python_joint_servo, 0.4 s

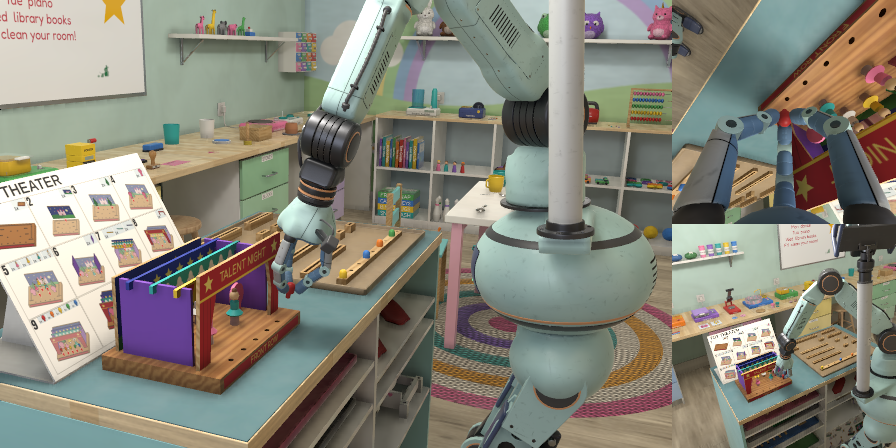R joints -53 37 111 -41 26 74, 334 375 95, 26 -1 -96, 93 27 25, 12, tips 0 -14 146, 13 8 147, -9 6 146. Torso joints 309. Base. Camera -120 1361 476, 35 -90 -25, -93 -36 2
arm.servo_j([-0.930, 0.638, 1.941, -0.719, 0.447, 1.294])
arm.gripper.move(0.012)
arm.move_thumb(0.000, -0.014, 0.146)
arm.move_index(0.013, 0.008, 0.147)
arm.move_middle(-0.009, 0.006, 0.146)
torso.move(0.309)
base.move(0.000, 0.000, 0.000)

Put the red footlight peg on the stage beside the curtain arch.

arm.servo_j([-1.054, 0.789, 1.626, -0.615, 0.621, 1.271])
arm.gripper.move(0.000)
arm.move_thumb(0.000, -0.010, 0.145)
arm.move_index(0.007, 0.003, 0.143)
arm.move_middle(-0.006, 0.005, 0.145)
